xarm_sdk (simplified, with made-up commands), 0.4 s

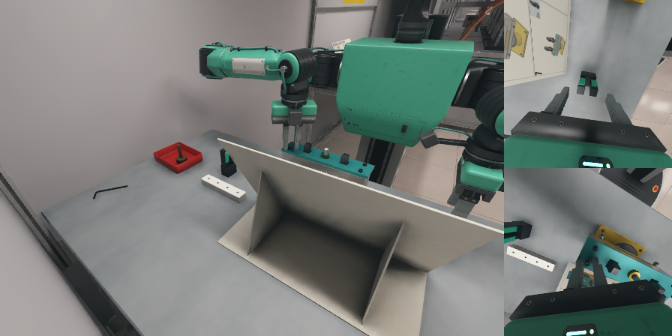R 450 -163 152, -1 -1 -100, -60 80 0, 18. L 467 223 125, 0 0 -100, -100 -1 0, 72. Base. Camera 992 121 474, -66 -51 -55, -60 80 -2
right.set_servo_cartesian([449.7, -163.2, 152.0, -179.9, -0.6, -143.5])
right.set_gripper_position(138)
left.set_servo_cartesian([466.9, 222.6, 124.9, -179.9, 0.1, -89.6])
left.set_gripper_position(556)
base.move(0.0, 0.0, 0.0)

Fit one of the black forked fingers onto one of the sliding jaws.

right.set_servo_cartesian([449.8, -163.4, 152.1, -180.0, -0.6, -126.1])
right.set_gripper_position(0)
left.set_servo_cartesian([466.8, 223.1, 125.1, -179.9, 0.0, -89.8])
base.move(-0.1, 0.0, 0.0)
